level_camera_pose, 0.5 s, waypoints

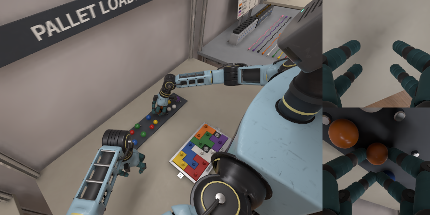R -90 759 616, -40 91 -12, 29 0 -96, 22, tips 19 -18 131, 19 21 131, -19 5 131, -19 -6 130. L -165 642 238, 0 100 0, 98 0 20, 40, tips 18 28 131, 19 -28 131, -19 -28 131, -19 28 131. Base. Camera 1651, -6 76 65, 100 8 0
R478690404460591488529500404022t500500500i500500500m500500500r500500500 L459660310500600500598500520040t500500500i500500500m500500500r500500500 B500500500

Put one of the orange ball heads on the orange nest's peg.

R480677402461591485535500406007t500509497i500484495m500487494r500513494 Lr500501500
